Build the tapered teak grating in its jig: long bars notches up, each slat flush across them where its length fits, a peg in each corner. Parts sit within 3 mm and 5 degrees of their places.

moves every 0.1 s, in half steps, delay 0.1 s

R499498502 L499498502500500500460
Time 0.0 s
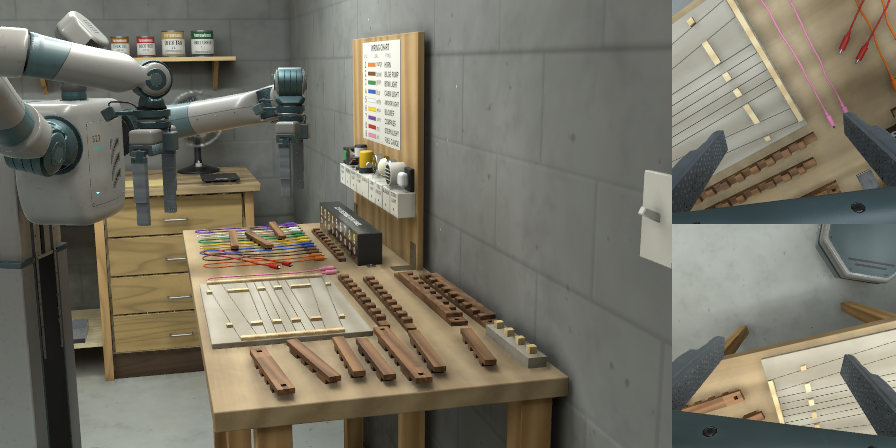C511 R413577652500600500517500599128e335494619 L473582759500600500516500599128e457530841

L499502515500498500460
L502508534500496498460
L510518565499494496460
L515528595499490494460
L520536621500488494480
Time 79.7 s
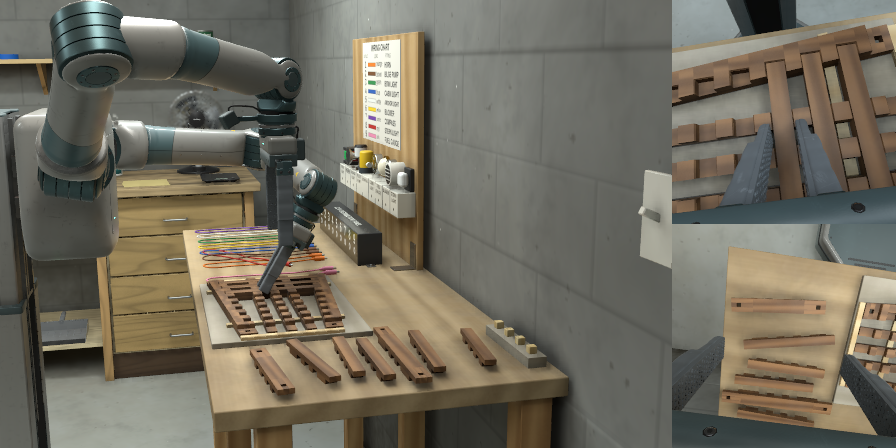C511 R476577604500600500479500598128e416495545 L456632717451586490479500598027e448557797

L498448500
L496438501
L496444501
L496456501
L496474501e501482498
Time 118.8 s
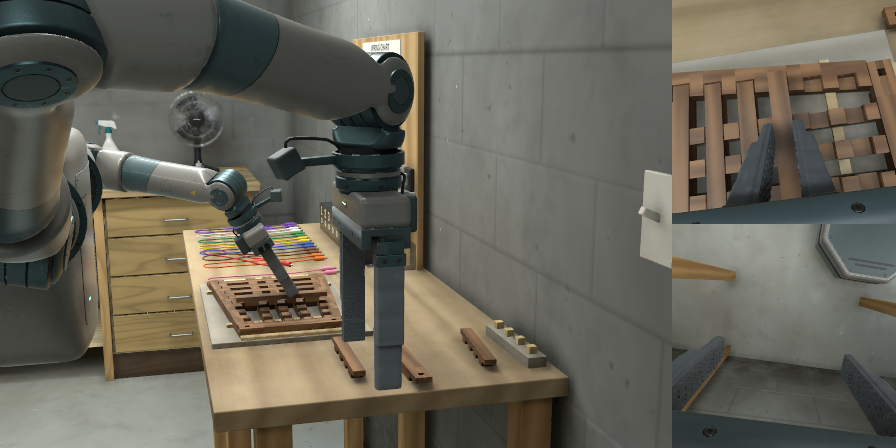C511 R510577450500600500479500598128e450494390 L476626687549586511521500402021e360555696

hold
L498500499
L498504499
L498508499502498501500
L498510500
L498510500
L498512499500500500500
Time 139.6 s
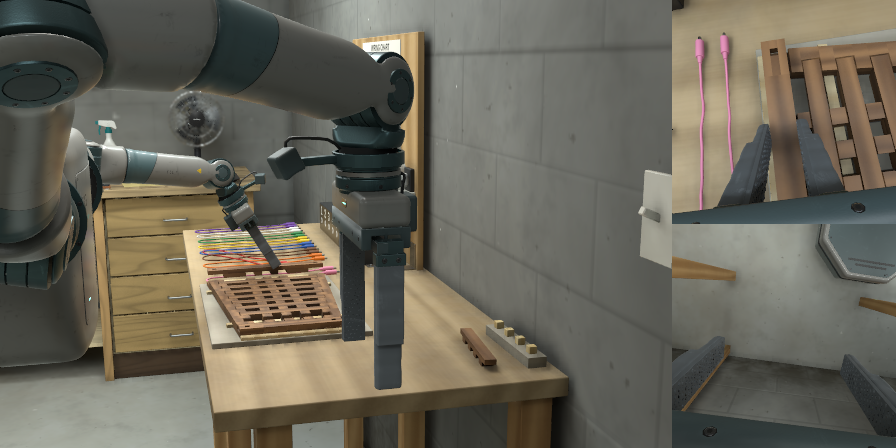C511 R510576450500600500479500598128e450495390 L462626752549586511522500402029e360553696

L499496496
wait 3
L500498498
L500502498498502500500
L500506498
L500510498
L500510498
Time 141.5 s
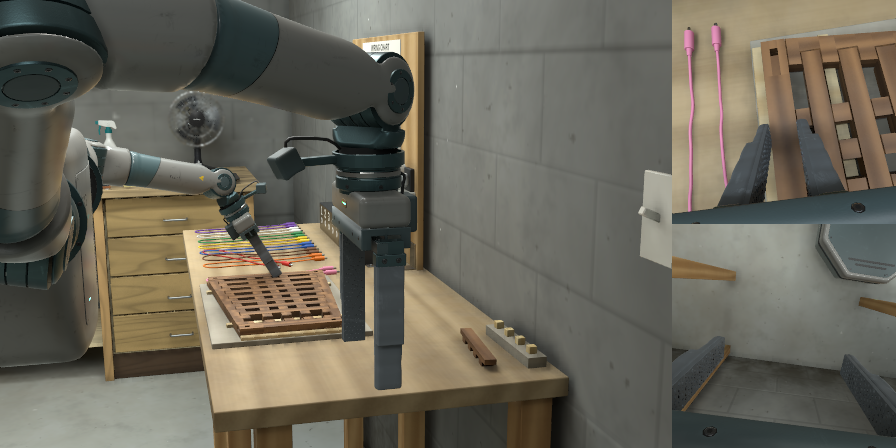C511 R509576450500600500479500598128e450495390 L462632752549586510521500402029e362553697

hold
L498500499500500500510
L498498499500500500506
L500496498
hold
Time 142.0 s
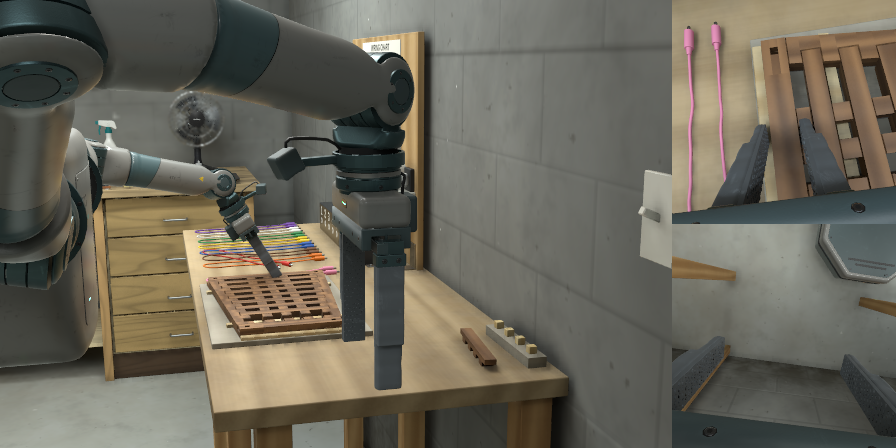C511 R510576450500600500479500598128e450495390 L462632752549586510521500402035e362553697

L500492498
L500490498
L501474496
L507456486500498500500
L531444459500492500500
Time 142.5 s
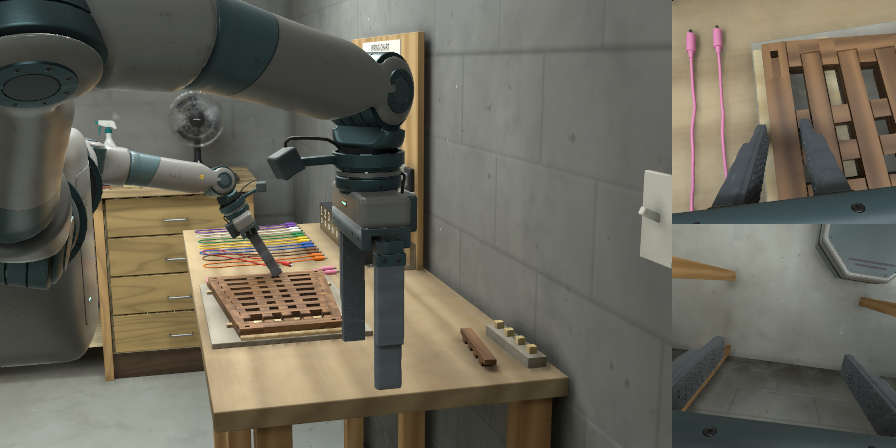C511 R510576450500600500479500598128e450495390 L463629751549586510521500402035e361553696

L559446432500484500500
L584462405502476500500
L597478391500470500500
L602490386500466500500
L601494384500462500500
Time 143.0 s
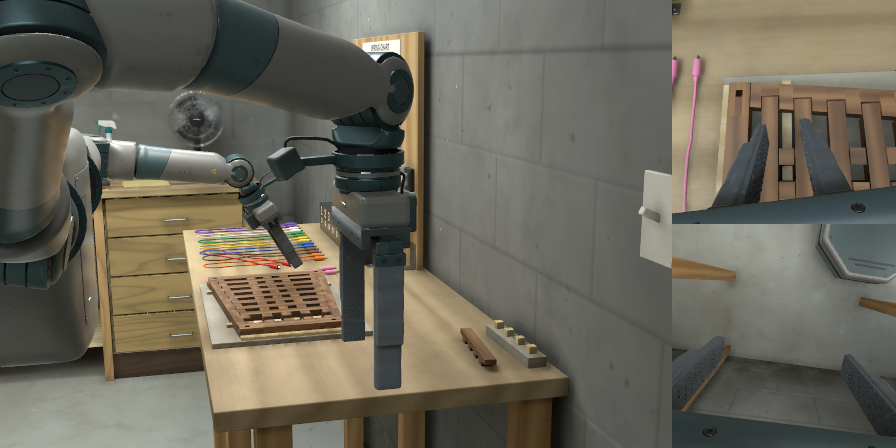C511 R510577450500600500479500598128e450494391 L480622733546587519538500407035e367551698

L601496384500460500500
Re502500501 L601496384500458498500e626468508
L601498384500458498500
L600496387500458498500
L599496385500458500500
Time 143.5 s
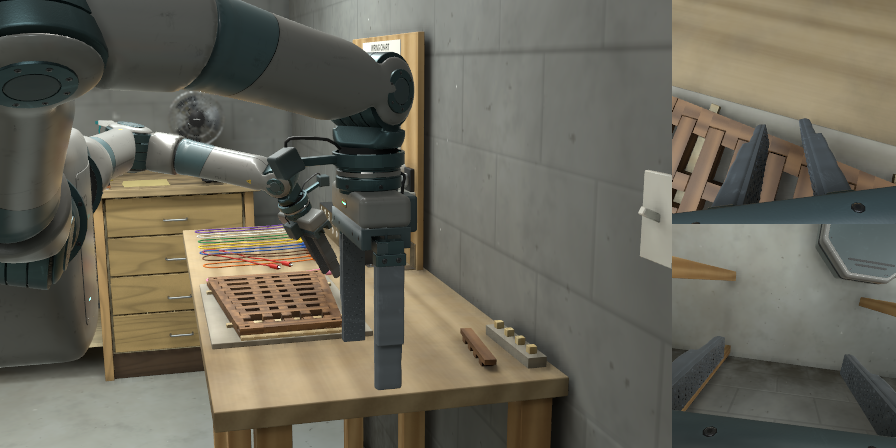C511 R510577450500600500479500598128e450495390 L502621709539586532564500423035e394544699

L599498383500458500500e679468466
L601496382500458500500
L597498383500458500500
L597498383500458498500
L597498383500458498500e670494412
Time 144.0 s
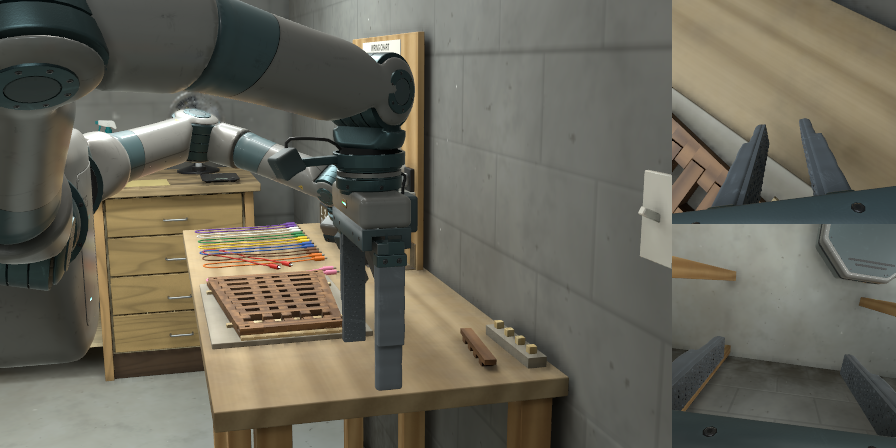C511 R510577450500600500479500598128e450495390 L524621684527586543584500446035e431539690

L599498383500458498500e668496396
L598496381500458500500e659500384
L596498381500458500500e651510372
L596498381500460500500e639518362
L598498381500462498500e630522350
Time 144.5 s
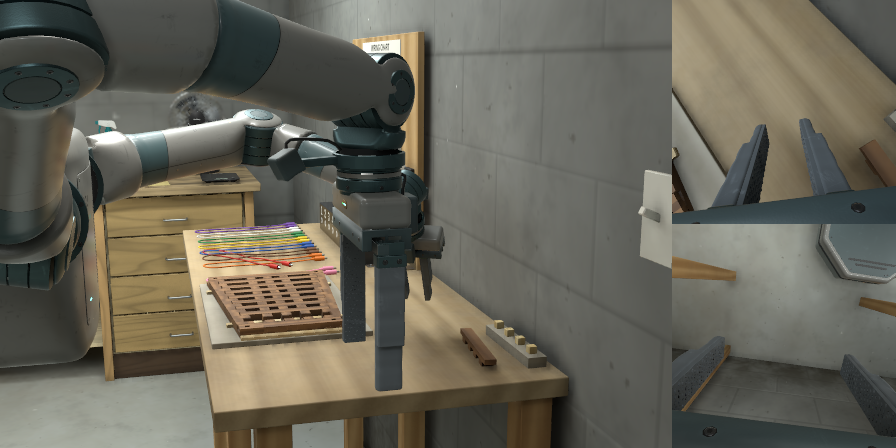C511 R510577450500600500479500598128e450495390 L546621659512586549597500475035e465540665

L597502383500466498500
L588510391500466498500
L575522405500466500500
L551530432500468498500
L529532460501472498500
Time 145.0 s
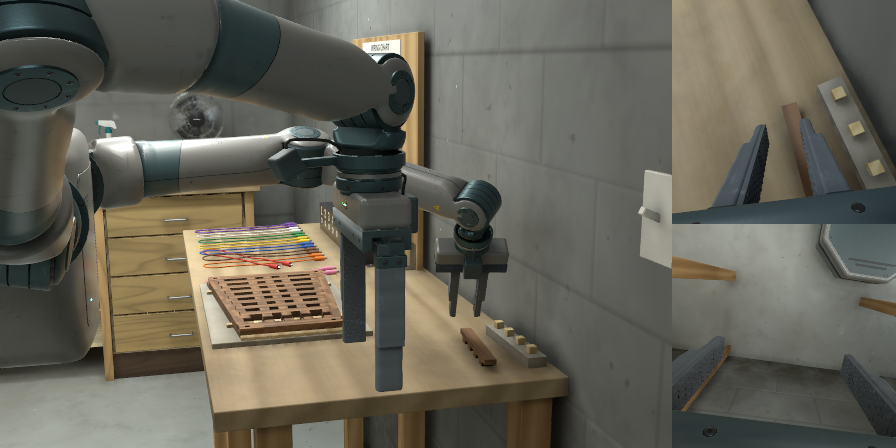C511 R510577449500600500479500598128e450495390 L564625636499587550600501502035e487548632

L509524485501482498500
hold
hold
hold
hold
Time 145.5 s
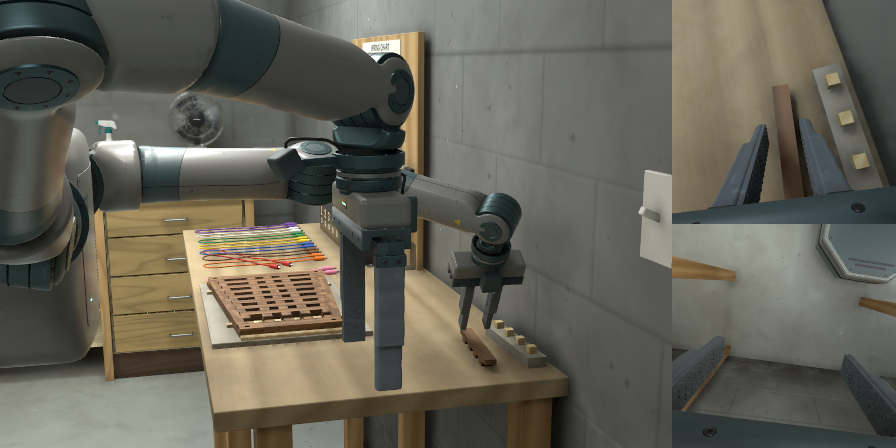C511 R510577450500600500479500598128e450495390 L566628634495586550600500510035e489551625

hold
hold
L497498505
hold
L497498505
hold
